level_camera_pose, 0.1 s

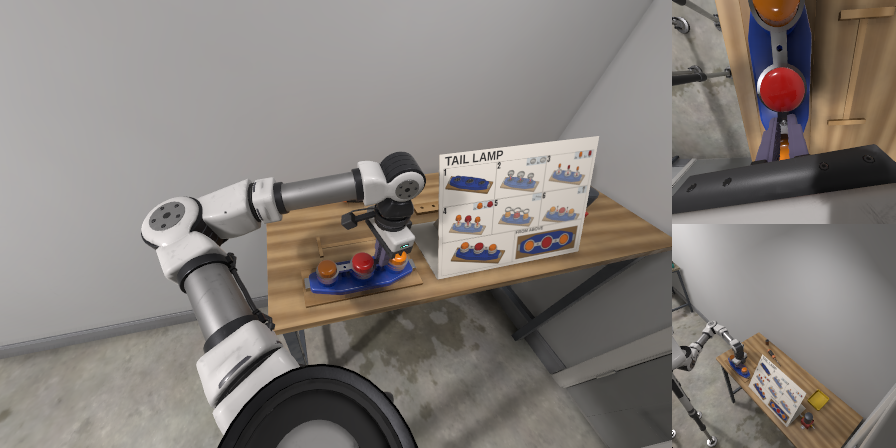R 106 457 341, -1 100 0, -37 -1 93, 12. Base. Camera 534, 0 71 70, 100 0 0
R527614335499600500463499593012 B500500500

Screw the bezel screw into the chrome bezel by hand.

R527612335499600500439499580012
